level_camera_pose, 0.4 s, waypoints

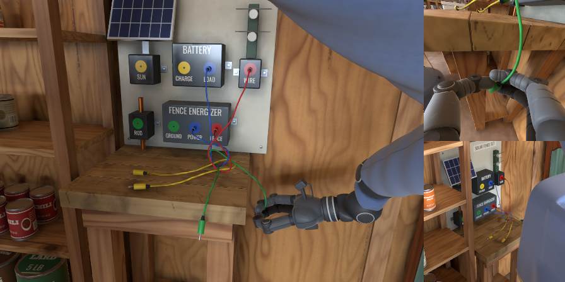R 126 417 690, -86 34 38, 39 -4 92, 0, tips 0 -10 155, 15 1 156, -15 15 161. Camera 1093, 1 29 96, 100 -2 0
R532604423414534538539496592000t500500500i500500500m500500500

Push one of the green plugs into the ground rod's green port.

R538578419417556503503498600000t500513493i500493496m500481490
